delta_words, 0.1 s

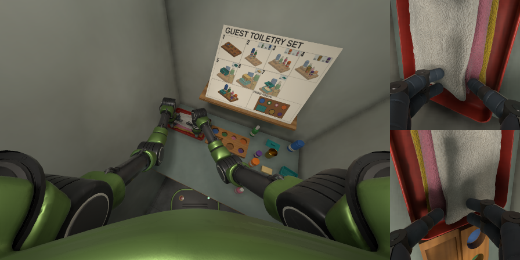R 37 847 481, 18 90 39, 37 -43 82, 31, tips 0 -24 145, 12 23 147, -12 23 147. L -144 847 562, 18 90 39, -37 43 -82, 33, tips 0 26 146, 12 -23 147, -12 -23 146. Base. Head 0 60. Camera 1710, 0 87 49, 100 0 0

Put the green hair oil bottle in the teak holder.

R left 4 up 20 near 9 tipaway 4 tipright 2 open 2t500498500i500501500m500500500 L left 4 up 20 near 8 tipaway 4 tipright 2 close 1t500499500i500499500m500499500 B500500500 E501500
